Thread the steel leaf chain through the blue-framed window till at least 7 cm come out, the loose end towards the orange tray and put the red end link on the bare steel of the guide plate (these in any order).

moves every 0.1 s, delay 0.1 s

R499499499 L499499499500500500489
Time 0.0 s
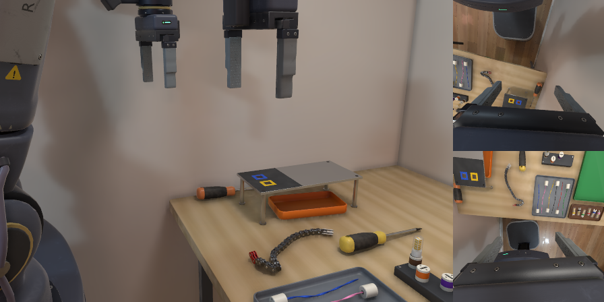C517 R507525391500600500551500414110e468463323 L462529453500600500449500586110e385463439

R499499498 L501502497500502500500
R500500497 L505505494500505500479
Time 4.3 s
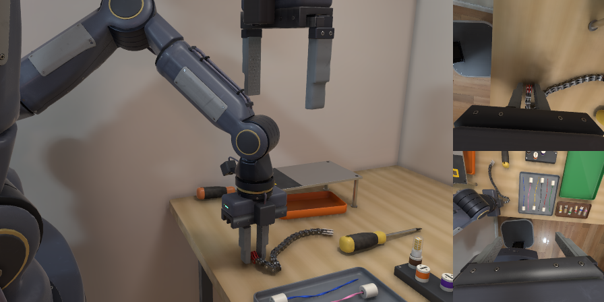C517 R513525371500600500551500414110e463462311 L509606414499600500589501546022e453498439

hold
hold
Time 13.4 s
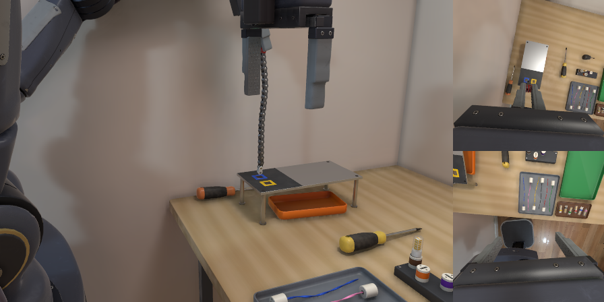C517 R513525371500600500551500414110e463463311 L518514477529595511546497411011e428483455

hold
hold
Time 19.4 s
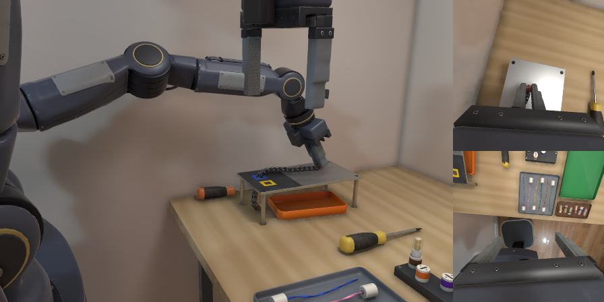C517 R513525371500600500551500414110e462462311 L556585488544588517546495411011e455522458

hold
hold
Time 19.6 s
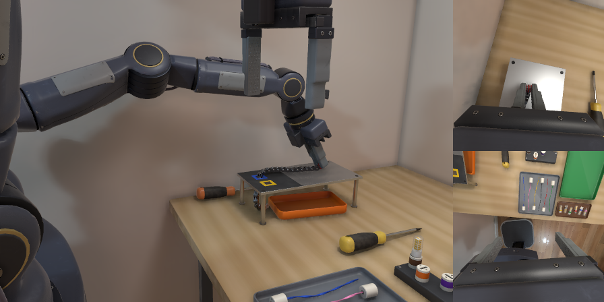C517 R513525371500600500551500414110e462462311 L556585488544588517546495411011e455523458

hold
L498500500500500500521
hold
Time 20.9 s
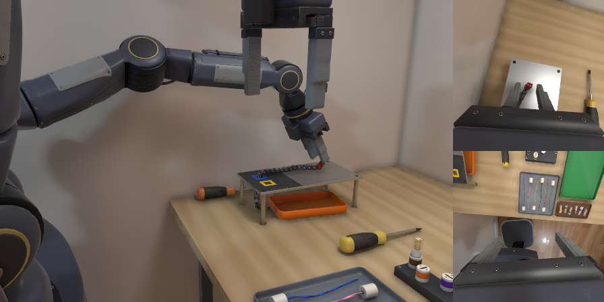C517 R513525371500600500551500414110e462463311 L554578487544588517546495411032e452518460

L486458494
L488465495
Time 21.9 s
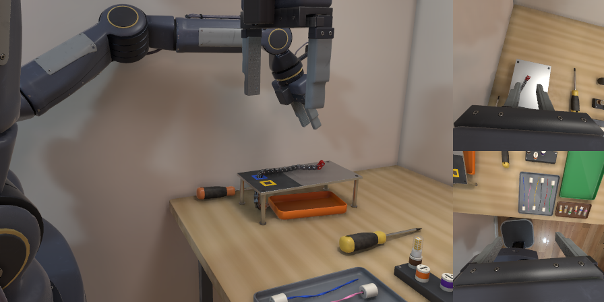C517 R513525371500600500551500414110e463463311 L548559484544588517546495411032e444504460

hold
hold
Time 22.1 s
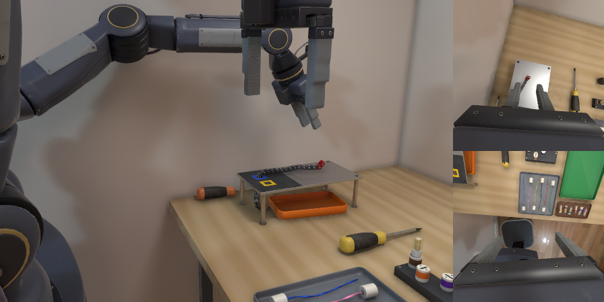C517 R513525371500600500551500414110e463463311 L548559484544588517546495411032e444504460

hold
hold
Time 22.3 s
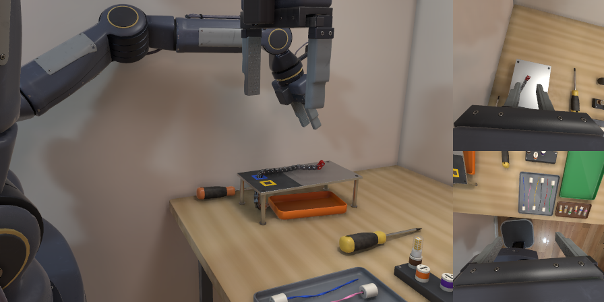C517 R513525371500600500551500414110e462463311 L548559484544588517546495411032e444504460

done
